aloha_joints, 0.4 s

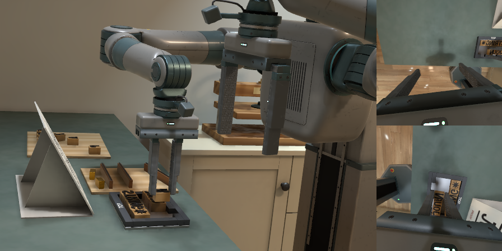R joints 89 3 -93 96 -91 87 13, 517 107 67, -1 0 -100, 98 -17 -1, 33. L joints 112 66 -92 106 -76 104 -138, 528 423 261, 0 0 -100, 0 -100 0, 128. Torso joints 680. Base. Camera 1073 1214 467, -47 -86 -20, -88 46 9
[1.948, 1.147, -1.601, 1.859, -1.330, 1.821, -2.400, 1.00, 1.557, 0.059, -1.629, 1.684, -1.590, 1.513, 0.229, 0.26, 0.680, 0.000, 0.000, 0.000]

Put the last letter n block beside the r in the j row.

[1.948, 1.146, -1.601, 1.858, -1.330, 1.821, -2.400, 1.00, 1.526, 0.059, -1.654, 1.680, -1.623, 1.490, 0.227, 0.21, 0.680, 0.000, 0.000, -0.001]
